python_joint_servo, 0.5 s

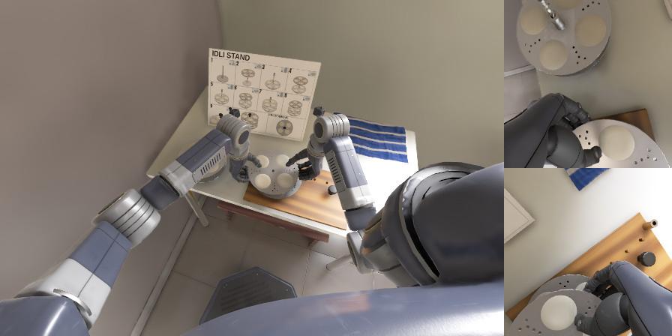R joints 68 22 -58 95 24 -101 106, 436 -294 74, 28 61 -74, -22 -71 -67, 26, tips 15 26 125, 21 67 125, 4 68 126, -13 68 122, -28 70 110. L joints -15 53 -58 53 44 -83 134, 477 -159 74, -11 -66 -74, -22 -71 67, 27, tips 15 -26 125, 21 -68 125, 4 -67 125, -12 -68 121, -28 -70 109. Torso joints 643. Base. Camera 99 -24 709, 50 -17 -85, -32 -95 0
right.servo_j([1.180, 0.390, -1.018, 1.660, 0.418, -1.765, 1.844])
right.gripper.move(0.026)
right.move_thumb(0.015, 0.026, 0.125)
right.move_index(0.021, 0.067, 0.125)
right.move_middle(0.004, 0.068, 0.126)
right.move_ring(-0.013, 0.068, 0.122)
right.move_little(-0.028, 0.070, 0.110)
left.servo_j([-0.267, 0.929, -1.010, 0.928, 0.764, -1.440, 2.339])
left.gripper.move(0.027)
left.move_thumb(0.015, -0.026, 0.125)
left.move_index(0.021, -0.068, 0.125)
left.move_middle(0.004, -0.067, 0.125)
left.move_ring(-0.012, -0.068, 0.121)
left.move_little(-0.028, -0.070, 0.109)
torso.move(0.643)
base.move(0.000, 0.000, 0.000)

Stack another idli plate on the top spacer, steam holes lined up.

right.servo_j([1.180, 0.396, -1.007, 1.664, 0.432, -1.772, 1.843])
right.move_thumb(0.015, 0.027, 0.125)
right.move_index(0.022, 0.065, 0.125)
right.move_ring(-0.012, 0.068, 0.122)
left.servo_j([-0.254, 0.927, -1.002, 0.939, 0.773, -1.441, 2.327])
left.gripper.move(0.026)
left.move_index(0.021, -0.065, 0.125)
left.move_ring(-0.012, -0.068, 0.122)
left.move_little(-0.028, -0.069, 0.109)
